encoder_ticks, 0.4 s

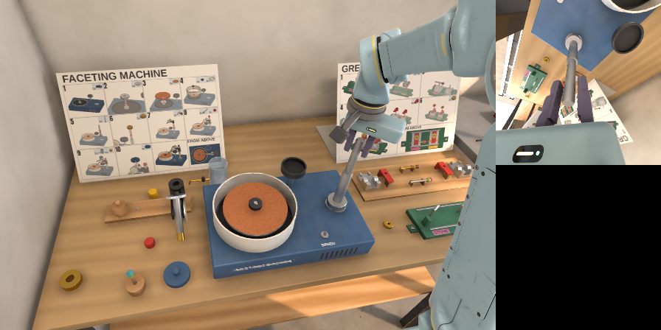R joints 78 12 -21 112 -13 66 12, 19 -407 261, 0 -1 -100, 76 -65 1, 24. Torso joints 477. Base. Camera 344 29 690, -16 -69 -71, -98 19 4
2936,2182,1812,3326,1903,2799,2179,24,477,0,0,2048

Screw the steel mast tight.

2988,2163,1878,3346,1887,2789,1663,24,477,0,0,2048
